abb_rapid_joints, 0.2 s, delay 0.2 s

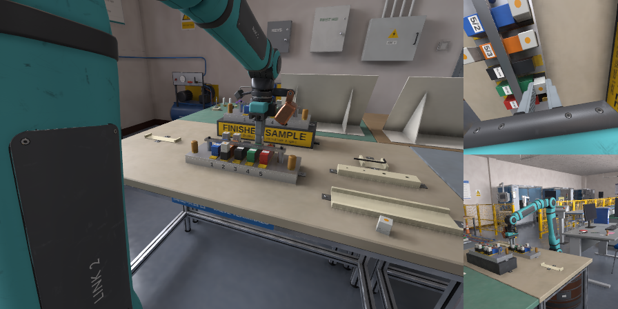R joints 2 3 105 0 72 88, 675 -22 883, 0 0 -100, 100 1 0, 21. Base. Camera 24 -192 1107, 85 35 -39, 38 -92 1
MoveAbsJ [2.1,2.8,104.7,0.1,72.2,87.5], vmax, fine, tool0;
g_MoveTo 20.7;
Set_base [0.0,0.0,0.0];

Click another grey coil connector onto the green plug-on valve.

MoveAbsJ [2.1,2.8,104.5,0.1,72.5,87.5], vmax, fine, tool0;
g_MoveTo 35.7;
Set_base [-0.1,0.1,0.0];
